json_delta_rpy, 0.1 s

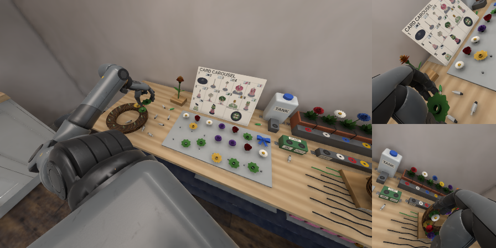R 520 -312 419, 0 0 -100, 100 0 0, 96, tips 17 -13 122, 29 106 123, 6 107 125, -18 107 121. L 335 601 197, 0 0 -100, -100 8 0, 50, tips 17 -13 124, 26 -79 125, 6 -79 124, -13 -41 62. Base. Head 45 50. Camera 105 55 649, 46 46 -77, 71 -71 0

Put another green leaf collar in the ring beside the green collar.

{"left": {"position": {"x": -7.7, "y": 19.2, "z": -9.5}, "rotation": {"roll": 0.0, "pitch": -0.3, "yaw": 1.1}, "grip": 0.37}}
